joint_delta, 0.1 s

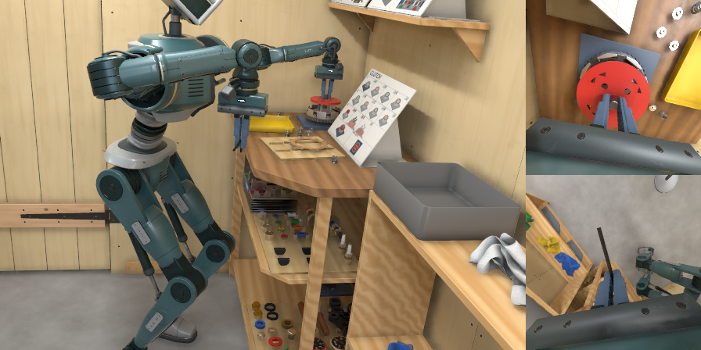R joints 127 74 -111 112 -75 101 -60, 382 -356 1027, 0 0 -100, -99 -13 0, 4. L joints 75 75 -55 56 -105 104 92, 407 653 965, 0 0 -100, -91 -41 0, 15. Torso joints 342. Base. Camera 758 -1472 1388, -25 90 -35, 95 30 7

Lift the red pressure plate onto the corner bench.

R500501500500500500500497 L511498502498493511498485 B500500500
